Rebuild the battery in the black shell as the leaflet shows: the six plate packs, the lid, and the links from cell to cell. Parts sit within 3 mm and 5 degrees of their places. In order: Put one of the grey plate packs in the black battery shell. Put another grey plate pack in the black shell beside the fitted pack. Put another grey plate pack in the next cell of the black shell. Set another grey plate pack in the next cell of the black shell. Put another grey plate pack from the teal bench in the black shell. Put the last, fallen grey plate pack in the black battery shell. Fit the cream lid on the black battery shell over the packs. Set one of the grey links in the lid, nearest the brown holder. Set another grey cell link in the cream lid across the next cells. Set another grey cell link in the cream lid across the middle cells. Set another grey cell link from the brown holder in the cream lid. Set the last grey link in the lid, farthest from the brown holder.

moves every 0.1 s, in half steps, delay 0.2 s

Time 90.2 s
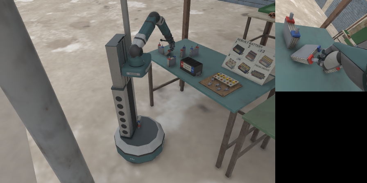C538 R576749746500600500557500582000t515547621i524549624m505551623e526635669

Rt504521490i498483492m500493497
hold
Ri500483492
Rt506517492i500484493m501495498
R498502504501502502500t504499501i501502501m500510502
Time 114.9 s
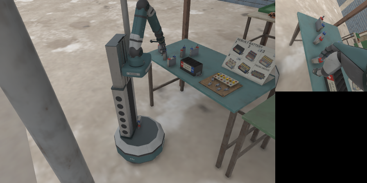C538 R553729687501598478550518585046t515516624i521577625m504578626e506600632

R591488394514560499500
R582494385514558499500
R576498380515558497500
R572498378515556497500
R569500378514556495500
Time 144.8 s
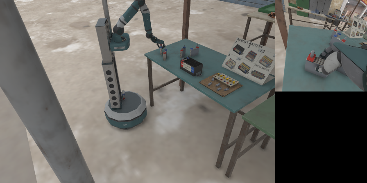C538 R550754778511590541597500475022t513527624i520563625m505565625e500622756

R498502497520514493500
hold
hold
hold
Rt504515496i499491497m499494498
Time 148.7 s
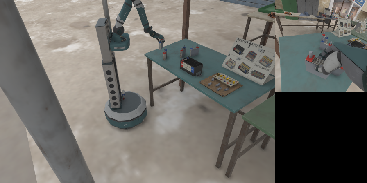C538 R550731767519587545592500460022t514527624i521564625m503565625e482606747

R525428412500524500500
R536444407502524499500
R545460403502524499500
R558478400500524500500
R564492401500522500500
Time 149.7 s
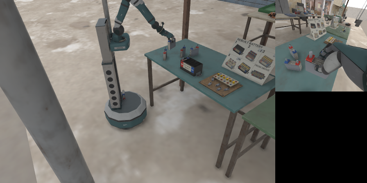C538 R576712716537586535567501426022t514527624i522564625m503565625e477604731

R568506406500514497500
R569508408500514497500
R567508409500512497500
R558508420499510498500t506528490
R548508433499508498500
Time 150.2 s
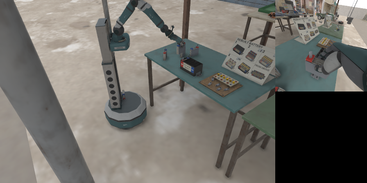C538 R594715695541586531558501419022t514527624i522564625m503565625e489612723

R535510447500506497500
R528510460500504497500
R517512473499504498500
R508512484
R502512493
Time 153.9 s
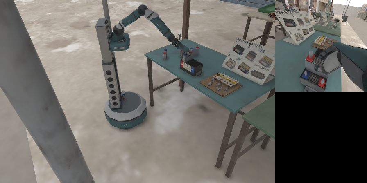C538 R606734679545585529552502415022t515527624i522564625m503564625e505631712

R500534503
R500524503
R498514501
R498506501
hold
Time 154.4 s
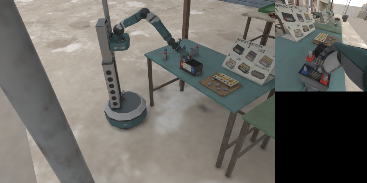C538 R607742679545585529552502415022t515527624i522564625m504564625e508637711

R498498501
hold
R500502503t504522493i499486495m501494498
Rt501508498i499495498m500498499
R500500503t500499500i500501500m500501500
Rt500497500i500503500m499503500
Rt500495500i501506501m500505501
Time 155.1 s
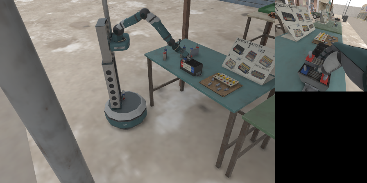C538 R606743679545585529552501415023t515526624i521564625m504564624e508638711

Rt500489500i500513500m500512501
Rt500492500m500512501
Rm500507500
Rt500499500m500502500
hold
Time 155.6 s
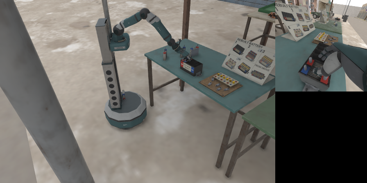C538 R606743679545585529552502415046t515516624i521577625m504577625e508637711

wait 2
R500496500500500500500
R500484500
R500470500
R500464500
R500466500
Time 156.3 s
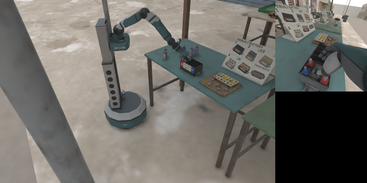C538 R607740679545585529552502415046t515516624i521577625m504578625e507635712

R500480500
hold
hold
hold
hold
hold
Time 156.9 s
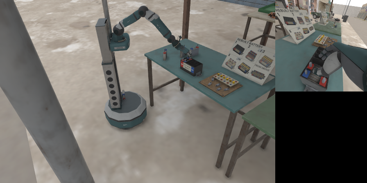C538 R607735679545585529552502415046t515516624i521577625m504578625e505633712

R499502498
hold
R500500500
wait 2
R491500511498496501500
R478500528496492505500
R460498554493486508500
R445498575491480509500
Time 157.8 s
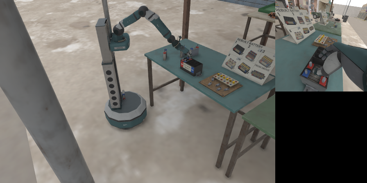C538 R605735681543585529554501416046t515516624i521577625m504578625e505631713

R436500592488474511500
R430500598487470512500
R430500601487468512500
R429500604488468511500
R431500605488466511500
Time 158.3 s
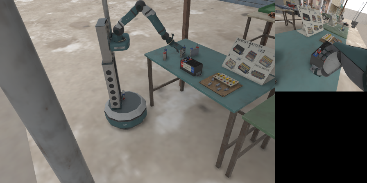C538 R588735703529592528571499430046t515516624i521577625m504577625e497619723

R431500605488464511500
R429500604487464509500
R431500602487462509500
R440502591489466508500
R453504574492472506500
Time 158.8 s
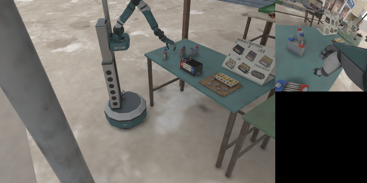C538 R567736729512597522590498457046t515516624i521577625m504577625e488610734

R471512548496482505500
R488518524500492503500
R495516511
hold
hold
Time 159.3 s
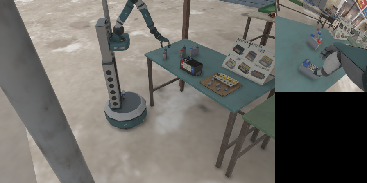C538 R558739742505598518596500473046t515516624i521577625m504577625e487609738

R501500502
hold
R500508500500498500500
R500518500
R500532500
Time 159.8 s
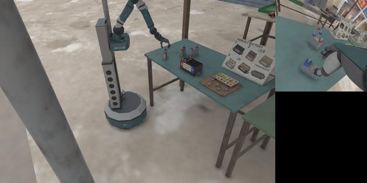C538 R558739743505598518596500473046t515516624i521577625m504577625e488610738

R502542499500500500500
R500546500
R500544500
R500536500
R500524500
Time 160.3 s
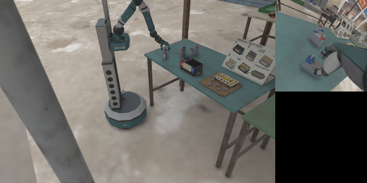C538 R558748743505598518597500474046t515516624i521577625m504577625e495615738

R499512498
hold
R500500500
hold
Rt500506500i500495500m500495500
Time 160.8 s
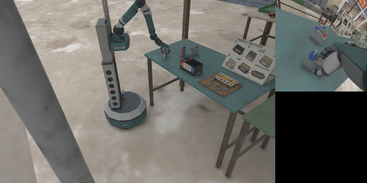C538 R558754743505598518597500474046t515516624i521577625m504577625e500619738

hold
Ri500495500m500495500
Rt500504500i500496500m500495500
Rt500504500i500496500m500495500
Ri500496500m500495500
Rt500504500i500496500m500495500
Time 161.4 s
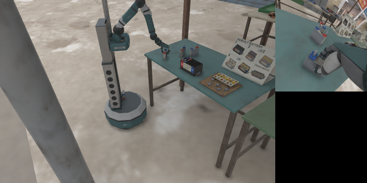C538 R558754743505598518597500474032t515523624i521571625m504570625e500619738

Rt500504500i500496500m500495500
Rt500499500i500496500m501500500
Rt500499500i500495500m500501500
Rt501511498i500495499m500496499
Rt502522494i499488496m500492497
Rt503530489i499483493m500489496
R499500498504506499500
R499500498510514497500i499482493m501489496
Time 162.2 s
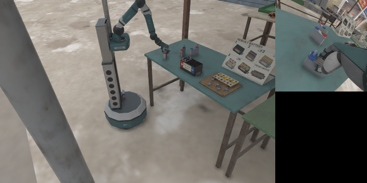C538 R558754743505598518597500474023t515527624i521565625m504565625e500619738

R498500497519524491500t503528490
R496500495526534488500
R495500494529536486500
R495502494530536483500
R495502494530534480500
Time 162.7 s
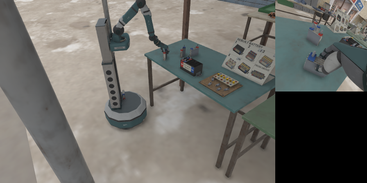C538 R558754743514595529590499457022t513528624i521564625m505566625e501620737

R494504495529530479500
R495502496523522483500t507528490
R496502498515514489500
R499502498507506492500
hold
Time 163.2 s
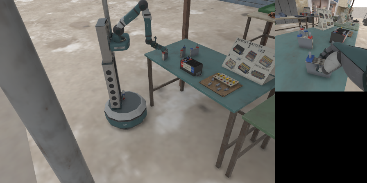C538 R558754742541579545574500433022t512528624i521564625m505566625e506627736

hold
Rt506522493i500487496m500491497
Rt502507498i500496499m500497499
Rt500499500i500501500m500501500
R500500500500500503500t500497500i499503500m500503500
R500498500496496505500t500496500i500505500m500505500
R502496499492494506500t501488500i500513500m500511500
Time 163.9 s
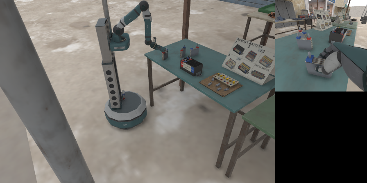C538 R558754742543578546573500432025t513526624i521566625m505567626e507627736

R502494499487490509500t502491500i500510500m500509500
R502494499484486512500t502495500m499505500
R502496499487486512500i500501500
R502496499490490510500
R502498499494494505500
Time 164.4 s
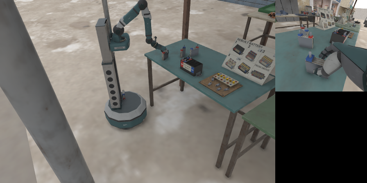C538 R558753742534585541578499438046t514516624i521577625m505578626e504624736

hold
R500500500
hold
Rt500505500i500495500m500494500
hold
R497500500t500505500i500495500m500494500
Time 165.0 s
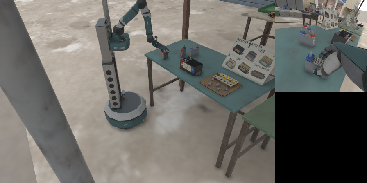C538 R558753741528588539581500442044t515517624i521576625m504576626e502622736

Rt500504500i500495500m500494500
R500500500t500504500i500495500m500494500
Rt500504500i500495500m500494500
Rt500504500i500495500m500494500
Rt500504500i500495500m500497499
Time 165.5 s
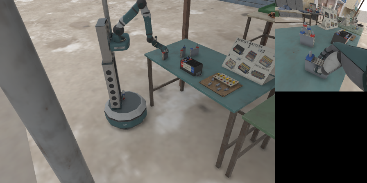C538 R558753741528588539581500442029t515523624i521568625m504567626e502622736

Rt500499500i500495500m500500499
Rt500506499i500497499m500496499
R498498501t501517496i500491497m501492498
R498496501t503527491i499485494m501489496
R500492500t503528490i499483493m501489495
R500484500t503528490i499482494m500487495
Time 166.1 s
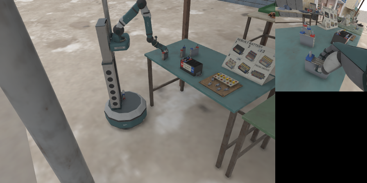C538 R558753741528588539581500442023t515526624i521564625m504564626e502622736

R502472499
R506454491500502500500i500482494
R511436482500506500500
R524424465502508499500
R535422450502512499500
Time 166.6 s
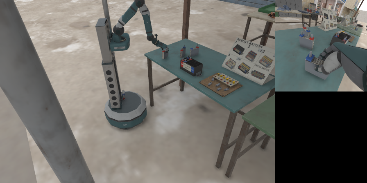C538 R559746740528588538581500441022t515527624i521563625m504564626e498618736

R544424441500514500500
R547426436500514500500
R551432431500514500500
R553440427500514497500
R555452420500514497500
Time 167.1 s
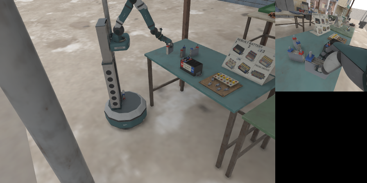C538 R570727726532588536573501432022t515527624i522563625m504564626e485608732

R557464416500514500500t504529489
R559478415500514500500
R561488414500514497500
R562494412500512497500
R561496411499512498500
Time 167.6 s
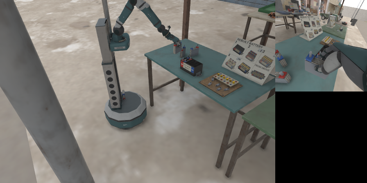C538 R587718704537587532564501423022t515527624i522563625m504564626e486610726

R560496412500512497500
R557496416500510497500
R548498430499508498500
R535500447499506498500
R525502460500504497500
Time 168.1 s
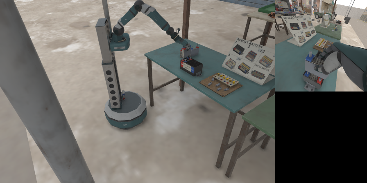C538 R604718681541587529555501417022t515527624i522563625m504564626e497621717

R518504470500504497500
R510508480
R505510489
R499510496t505529489
R499508498
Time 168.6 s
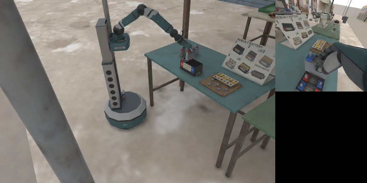C538 R610721672542587527553501415022t515527624i522563625m504564626e502628712

R497506500
R498504501
R498500501
hold
hold
